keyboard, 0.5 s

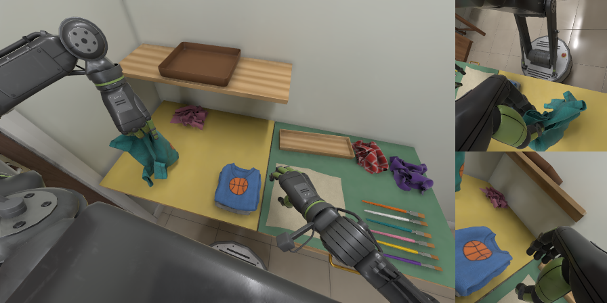R 151 486 207, -10 93 36, -26 -37 89, 48, tips 15 15 124, 21 78 126, 4 78 125, -13 79 122, -28 81 110. L -257 358 320, -18 93 31, -50 -36 79, 2, tips 17 -29 124, 19 -46 124, 4 -46 125, -13 -47 122, -28 -90 109. Base. Head 20 55. Camera 679, 0 82 58, 100 0 0

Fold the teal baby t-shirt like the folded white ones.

R> x1 L> a4 f30 s7 e2 j1 x2
